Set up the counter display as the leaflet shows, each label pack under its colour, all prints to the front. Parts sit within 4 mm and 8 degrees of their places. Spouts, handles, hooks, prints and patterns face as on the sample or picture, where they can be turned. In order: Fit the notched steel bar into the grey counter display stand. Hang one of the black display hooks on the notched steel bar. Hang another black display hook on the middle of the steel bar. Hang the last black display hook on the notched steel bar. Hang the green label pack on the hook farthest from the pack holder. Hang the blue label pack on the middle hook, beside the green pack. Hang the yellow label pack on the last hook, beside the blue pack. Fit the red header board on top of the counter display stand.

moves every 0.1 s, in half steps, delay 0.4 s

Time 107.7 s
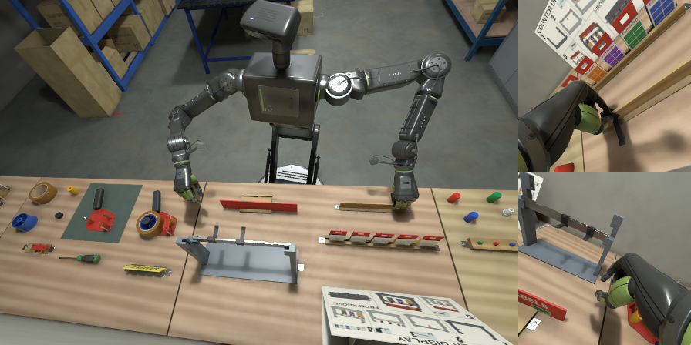C556 R412710368528591471489473404010t515529624i515564626m506543574r490540566l478539560e379701473 L606737362514599492511506599002t515466624i516442624m507456569r490460561l479461556e633652449

hold
hold
L492484503m500499498r499499499l500499499
L480470504
L465458504
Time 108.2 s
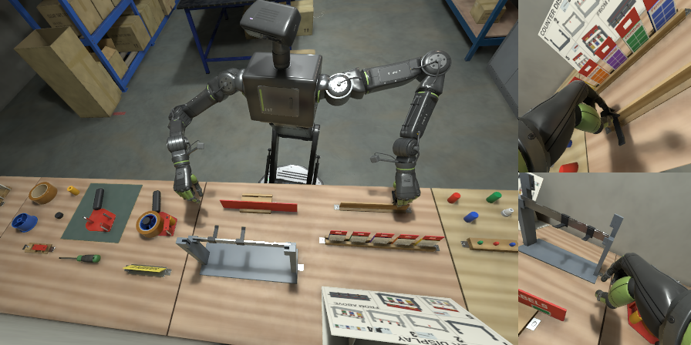C556 R412710368528591471489473404010t515529624i515564626m506543574r490540566l478539560e379701473 L606734362514599492511506599002t515466624i516442624m507456565r491460558l479460552e632650450

L448452503t501490497r500498499
L427456493
L412466483
L406472477501500498500
L406472477
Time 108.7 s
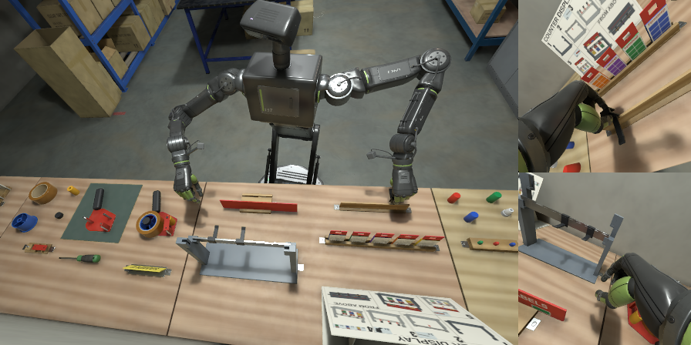C556 R412710368528591471489473404010t515529624i515564626m506543574r490540566l478539560e379701473 L600727363514599492511507599002t515465624i516441624m507455562r490459556l478459551e632649451

L403472478
L403472478502500501500
L406472477
L406470477
L406472477501500498500e440534388
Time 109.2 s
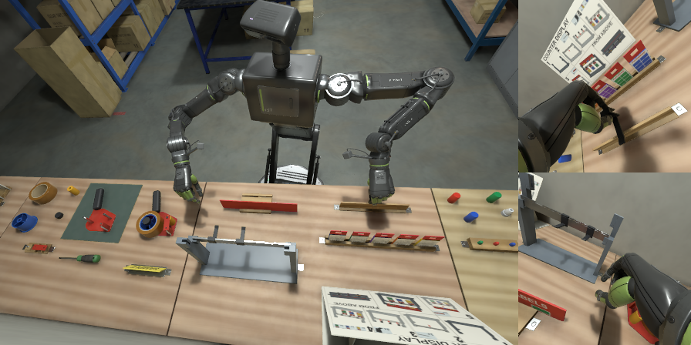C556 R412710368528591471489473404010t515529624i515564626m506543574r490540566l478539560e379701473 L576718357514599492511506599002t515465624i516441624m507455562r490457556l478459551e632657435

L406472477
L406470477
L405470479
L405470479
L406472477
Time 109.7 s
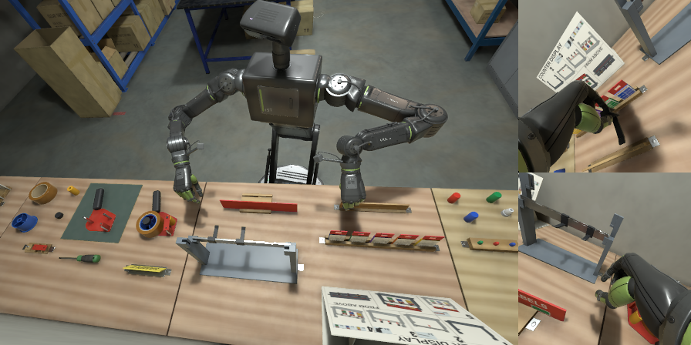C556 R412710368528591471489473404010t515529624i515564626m506543574r490540566l478539560e379701473 L549711351514599493510505599002t515465624i516441624m507455562r490457556l478459551e621669406

L405472476e406492438
L405470476500500500500
L406470475
L410472473502500501500
L420476468
